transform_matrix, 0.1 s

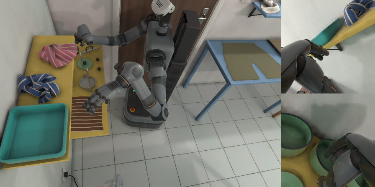R 661 5 67, 1 -1 -100, 100 9 0, 44, tips 17 17 124, 26 77 125, 6 77 124, -15 78 121. L 357 579 344, 36 35 -87, -61 -61 -50, 96, tips 17 13 122, 29 -106 123, 6 -107 125, -18 -107 121. Base. Camera 244 965 1026, -9 -56 -82, -99 -4 14
right matrix: -0.089 0.996 0.006 0.661 0.996 0.089 -0.006 0.005 -0.007 0.005 -1.000 0.067; gripper: 0.044; thumb: 0.017 0.017 0.124; index: 0.026 0.077 0.125; middle: 0.006 0.077 0.124; ring: -0.015 0.078 0.121
left matrix: 0.704 -0.614 0.356 0.357 -0.710 -0.610 0.351 0.579 0.002 -0.500 -0.866 0.344; gripper: 0.096; thumb: 0.017 0.013 0.122; index: 0.029 -0.106 0.123; middle: 0.006 -0.107 0.125; ring: -0.018 -0.107 0.121
base: 0.000 0.000 0.000

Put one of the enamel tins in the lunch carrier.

right matrix: -0.090 0.996 0.005 0.661 0.996 0.090 -0.005 0.003 -0.005 0.005 -1.000 0.051; gripper: 0.033; thumb: 0.017 0.023 0.123; index: 0.026 0.073 0.124; middle: 0.006 0.076 0.124; ring: -0.015 0.076 0.121
left matrix: 0.704 -0.614 0.357 0.357 -0.710 -0.611 0.351 0.579 0.003 -0.500 -0.866 0.344
